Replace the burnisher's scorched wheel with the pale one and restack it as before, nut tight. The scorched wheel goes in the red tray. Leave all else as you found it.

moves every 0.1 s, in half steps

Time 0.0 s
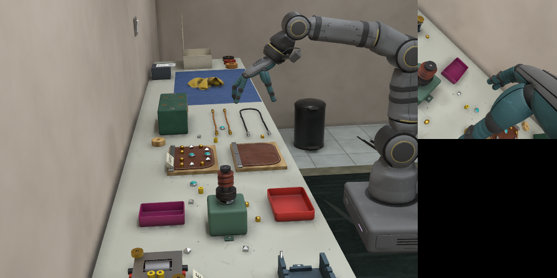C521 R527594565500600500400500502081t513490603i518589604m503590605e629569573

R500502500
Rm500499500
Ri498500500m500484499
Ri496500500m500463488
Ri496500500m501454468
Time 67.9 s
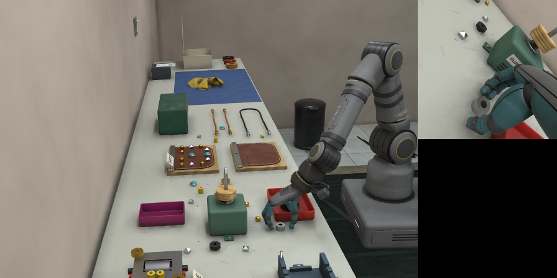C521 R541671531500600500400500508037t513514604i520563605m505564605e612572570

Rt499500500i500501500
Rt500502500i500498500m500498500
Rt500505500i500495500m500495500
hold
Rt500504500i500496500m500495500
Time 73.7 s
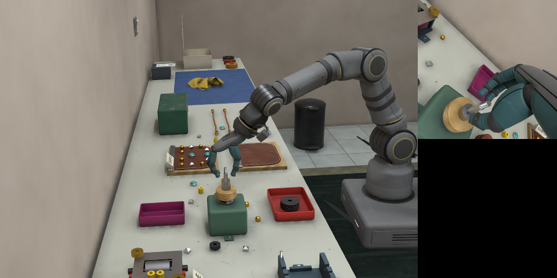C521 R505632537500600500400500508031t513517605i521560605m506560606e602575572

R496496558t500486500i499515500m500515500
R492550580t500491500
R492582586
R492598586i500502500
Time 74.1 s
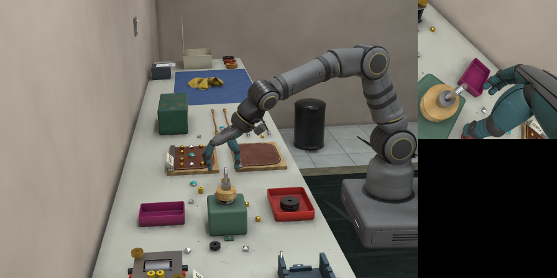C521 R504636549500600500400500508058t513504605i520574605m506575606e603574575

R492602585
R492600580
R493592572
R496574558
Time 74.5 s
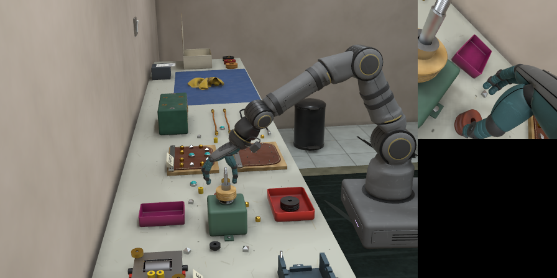C521 R503653563500600500400500508059t513503605i520575605m506575605e600575577

R497554542
R497530525
hold
hold
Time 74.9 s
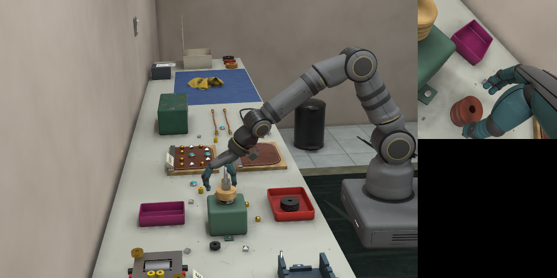C521 R503660568500600500400500508059t513503605i520575605m506575605e597577579

R500502500
hold
R500504500
R500516500
R501530498
R501538498
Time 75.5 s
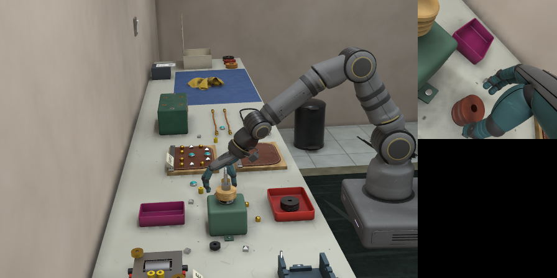C521 R503662568500600500400500508059t513503605i520575605m506575605e597577578

R502538501
R502526501
hold
hold
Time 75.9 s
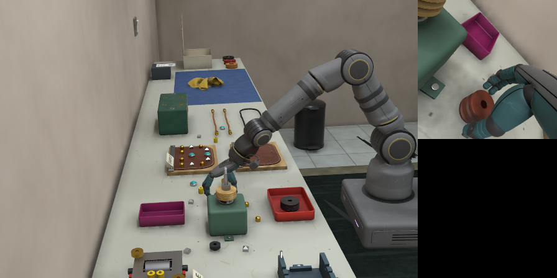C521 R503667568500600500400500508059t513503605i520575605m506575605e595578578

hold
Rt500502500i500497500m500497500
Rt500504500i500495500m500495500
Rt500504500i500495500
Rt500504500i500495500m500495500
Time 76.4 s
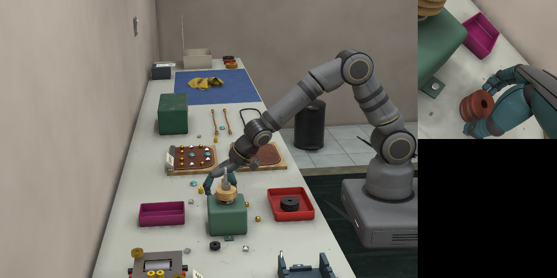C521 R503667568500600500400500508052t513506605i520571605m506571606e595578578

Rt500504500i500495500m500495500
Rt500504500i500495500m500495500
Rt500504500i500495500m500495500
Rt500504500i500495500m500494500
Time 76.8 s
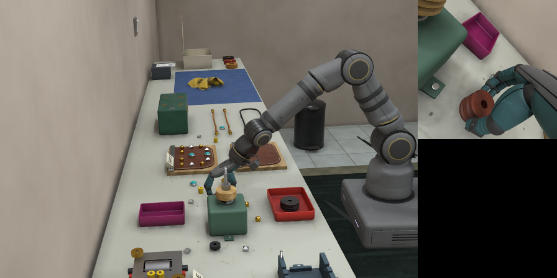C521 R503667568500600500400500508042t513511605i520565605m506565606e595578578

Rt500504500i500495500m500494500
Rt500504500i500495500m500494500
Rt500501500i500499500m500499500
Rt500508499i500498499m499497498
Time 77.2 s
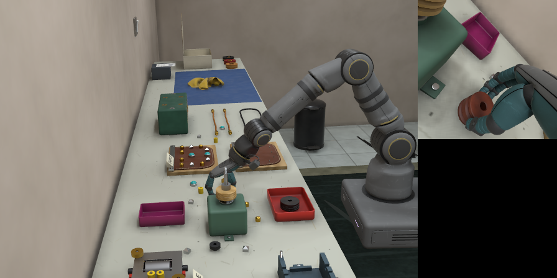C521 R503667568500600500400500508037t513511605i520561605m506561606e595578578

Rt500514498i499495499m499494498
Rt501518496i499493498m499492497
R500500500t501517497
R500486500t501517496i499491498m500490497
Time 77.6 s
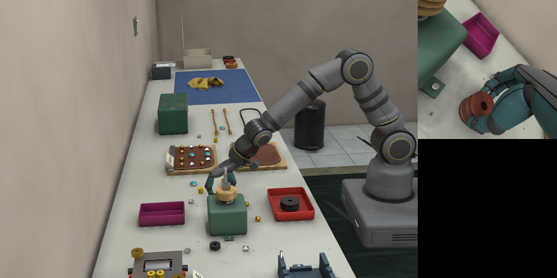C521 R503667568500600500400500508035t513514604i520561605m505561605e595578578

R498466499t501517497
R500436494
R501414485
R503398469
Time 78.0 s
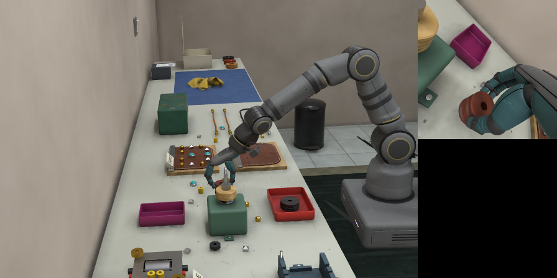C521 R503655567500600500400500508035t513513604i520560605m505561605e599576578

R504394459
R505392446
R506392443
R506396436
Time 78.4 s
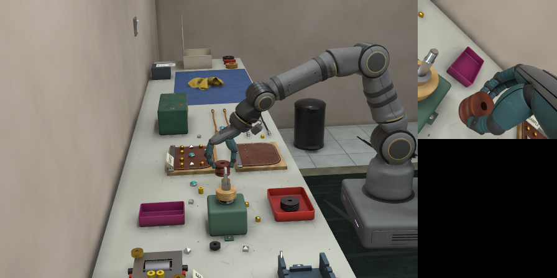C521 R504635557500600500400500508035t513513604i520560605m505561605e605574577

R507398434
R506402432
R507410428
R508444426
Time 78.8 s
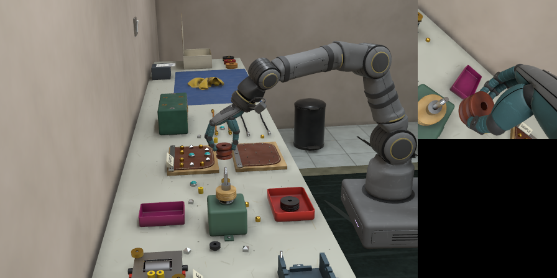C521 R505618545500600500400500508035t513513604i520560605m505561605e605573575

R507482430
R505518451
R503532475
R500530494
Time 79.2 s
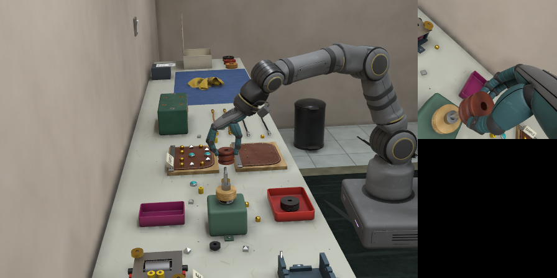C521 R506620537500600500400500508035t513513604i520560605m505561605e603575572

hold
hold
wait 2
R497508501
R496516500
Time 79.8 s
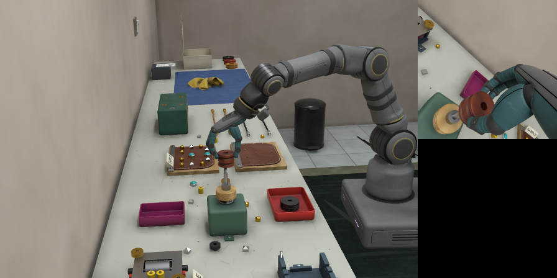C521 R506621537500600500400500508035t513513604i520560605m505561605e603575572

R496526500
R497534501t500518497i499492499
R499546502
R499556502
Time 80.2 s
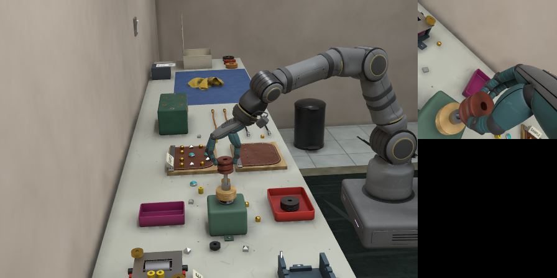C521 R505627537500600500400500508035t513513605i520560605m505561605e602575572

R499554502
R502544501
R502528501
hold
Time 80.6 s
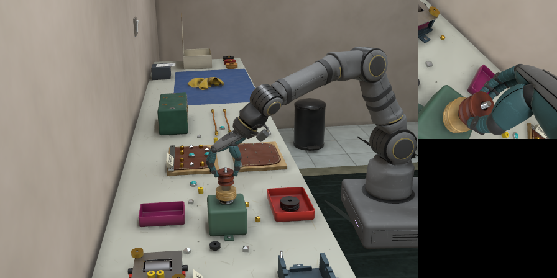C521 R505635537500600500400500508035t512513605i520560605m505561605e602575571

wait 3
Rt500509499i500496499m500495499
R499500502t501500500i500499500m500499500
Rt500499500i500501500m500501500
R499498502t500499500i500502500m500502500
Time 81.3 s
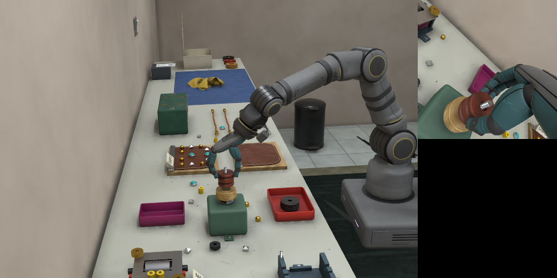C521 R505635537500600500400500508037t513511605i520561606m505562606e601575571

R500484500t500499500i500502500m500502500
R499466497t500498500i500503500m500503500
R494452481t500493500i500509500m500509500
R487454459t500494500i500509500
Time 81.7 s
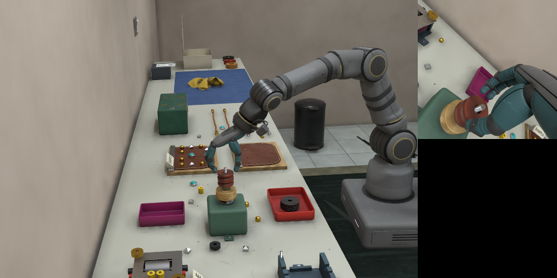C521 R505630536500600500400500508045t513509605i520566606m505567606e602575571

R479488428t500497500i500507500
R471528411
R471568406
R473592416e444550456
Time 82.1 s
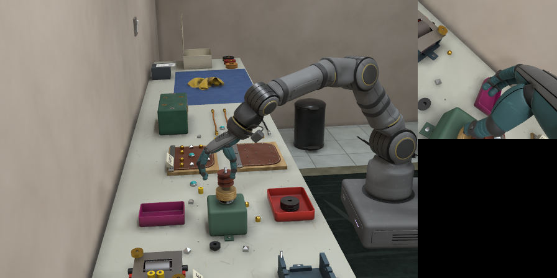C521 R501632522500600500400500508054t513506605i520573606m505572606e593581565

R481608436
R486618452
R492622469
R494618481
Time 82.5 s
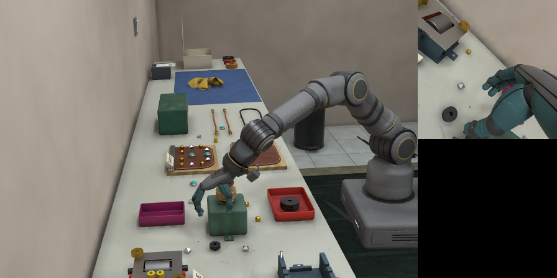C521 R498651512500600500400500508054t513506605i520573606m505572606e586589558

R497596490500500500500
R499568497
R500538500
hold
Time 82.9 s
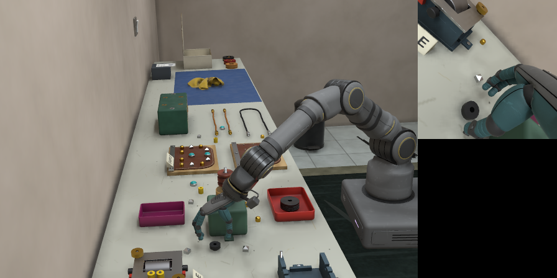C521 R497665511500600500400500508054t513506605i520573606m505572606e583593555

hold
hold
R501514503t500502500i500498500m500497500
R502526501t500504500i500496500m500495500
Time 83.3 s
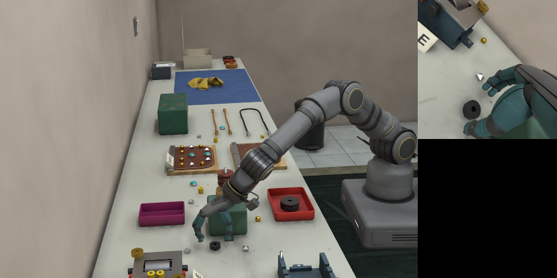C521 R497666511500600500400500508052t513507605i520572606m505571606e583593555

R504534501t500504500i500496500m500495500
R502532501t500504500i500496500
R502522501t500501500i500500499
Rt500505500i500498500m500497499
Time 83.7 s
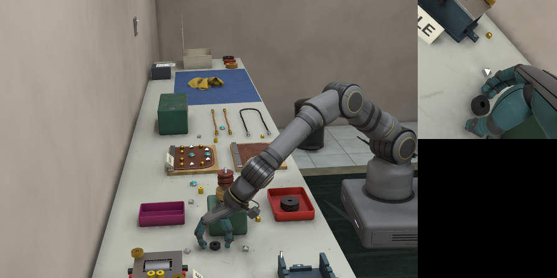C521 R498671511500600500400500508045t513510605i520568605m505567606e583594554

Rt500501500m500499500
Rt500503499i500497500m500498499
R499502502t499500500i500499500m500501500
hold
Rt500499500
Rt500505500i500495500m500495500
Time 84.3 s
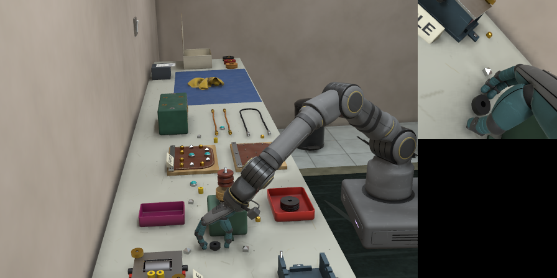C521 R498671511500600500400500508041t512512605i520566605m505566605e583594554

Rm500495500
Rt500505500i500495500m500495500
Rt500504500i500495500m500495500
Rt500504500i500495500m500495500
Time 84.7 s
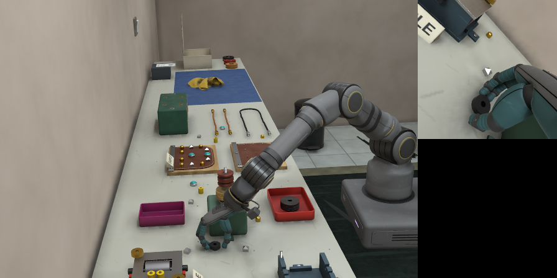C521 R498671511500600500400500508028t513518605i520559605m505559605e583594554

Rt500504500i500495500m500495500
Rt500505500i500495500m500495500
Rt500505500i500495500m500495500
Rt500502500i500499500m500499500
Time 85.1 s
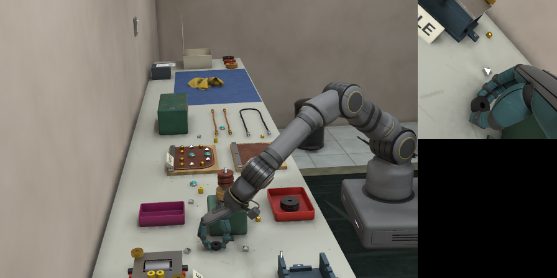C521 R498671511500600500400500508022t513520605i520555606m505555606e583594554

Rt501508498i499497499m500497499
Rt501515496i499494498m500495497
Rt501518494i499492497m500492496
R500492500t501516495
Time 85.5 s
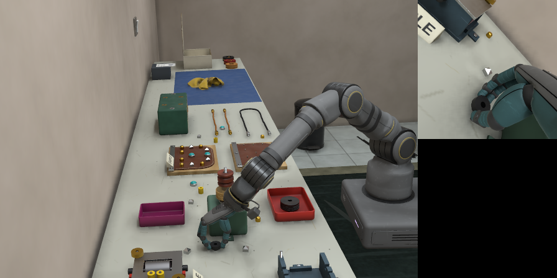C521 R498671511500600500400500508020t513522604i520554605m505555605e583594554

R500476500t501517495i499491497m500491497
R499448502
R500418504500498500500
R502394507500496500500
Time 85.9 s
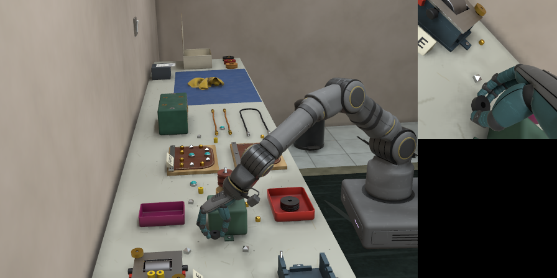C521 R498661511500600500400500508020t513522604i521554605m506555605e584592556

R505380515500494500500
R506376524500490500500
R511378534500486500500
R514382543500480500500
